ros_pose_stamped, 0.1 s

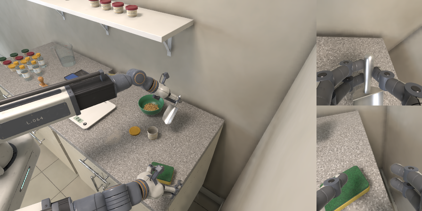R 619 89 92, 66 47 -58, 56 -83 -4, 64, tips 0 -41 145, 12 40 147, -12 40 147. L 721 422 158, 75 9 -65, 42 -83 36, 7, tips 0 11 145, 12 -14 146, -12 -12 146. Camera 530 -238 735, 11 74 -67, 99 -15 0
right_pose: {position: {x: 0.6193, y: 0.0891, z: 0.0922}, orientation: {x: -0.853, y: -0.251, z: -0.433, w: 0.148}}
right_gripper: {position: 0.0639}
right_thumb: {thumb_x: 0.0000, thumb_y: -0.0411, thumb_z: 0.1452}
right_index: {index_x: 0.0115, index_y: 0.0400, index_z: 0.1469}
right_middle: {middle_x: -0.0115, middle_y: 0.0398, middle_z: 0.1468}
left_pose: {position: {x: 0.7212, y: 0.4225, z: 0.1583}, orientation: {x: 0.866, y: 0.278, z: 0.409, w: 0.077}}
left_gripper: {position: 0.0069}
left_thumb: {thumb_x: 0.0000, thumb_y: 0.0112, thumb_z: 0.1447}
left_index: {index_x: 0.0115, index_y: -0.0136, index_z: 0.1463}
left_middle: {middle_x: -0.0115, middle_y: -0.0120, middle_z: 0.1462}

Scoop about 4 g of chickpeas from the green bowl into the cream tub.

right_pose: {position: {x: 0.6192, y: 0.0892, z: 0.0922}, orientation: {x: -0.853, y: -0.251, z: -0.433, w: 0.148}}
right_gripper: {position: 0.0634}
right_thumb: {thumb_x: 0.0000, thumb_y: -0.0413, thumb_z: 0.1452}
right_index: {index_x: 0.0115, index_y: 0.0401, index_z: 0.1469}
right_middle: {middle_x: -0.0115, middle_y: 0.0401, middle_z: 0.1468}
left_pose: {position: {x: 0.7083, y: 0.4401, z: 0.1749}, orientation: {x: 0.849, y: 0.229, z: 0.470, w: 0.072}}
left_gripper: {position: 0.0000}
left_thumb: {thumb_x: 0.0000, thumb_y: -0.0193, thumb_z: 0.1254}
left_index: {index_x: 0.0115, index_y: 0.0121, index_z: 0.1337}
left_middle: {middle_x: -0.0115, middle_y: 0.0117, middle_z: 0.1337}
